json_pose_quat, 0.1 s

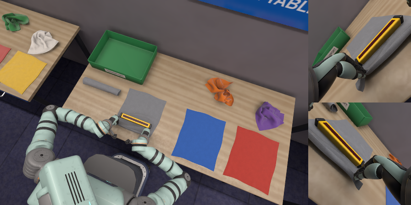R 387 -92 44, -6 0 -100, 100 1 -6, 0, tips 11 35 105, 16 40 105, 3 41 106. L 386 110 43, -6 0 -100, -100 0 6, 0, tips 11 -34 106, 19 -41 105, 4 -42 106. Base. Camera 247 -209 1122, 31 13 -94, 39 -92 0
{"right": {"position": [0.387, -0.092, 0.044], "rotation": [0.022, -0.705, -0.709, 0.023], "gripper": 0.000, "thumb": [0.011, 0.035, 0.105], "index": [0.016, 0.040, 0.105], "middle": [0.003, 0.041, 0.106]}, "left": {"position": [0.386, 0.110, 0.043], "rotation": [0.019, 0.708, -0.705, -0.022], "gripper": 0.000, "thumb": [0.011, -0.034, 0.106], "index": [0.019, -0.041, 0.105], "middle": [0.004, -0.042, 0.106]}, "base": [0.000, 0.000, 0.000]}

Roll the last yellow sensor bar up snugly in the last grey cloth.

{"right": {"position": [0.398, -0.092, 0.052], "rotation": [0.041, -0.705, -0.706, 0.044], "thumb": [0.015, 0.059, 0.097], "index": [0.016, 0.030, 0.100], "middle": [0.004, 0.035, 0.103]}, "left": {"position": [0.396, 0.111, 0.051], "rotation": [0.040, 0.707, -0.705, -0.042], "thumb": [0.014, -0.055, 0.098], "index": [0.016, -0.028, 0.100], "middle": [0.004, -0.036, 0.103]}}
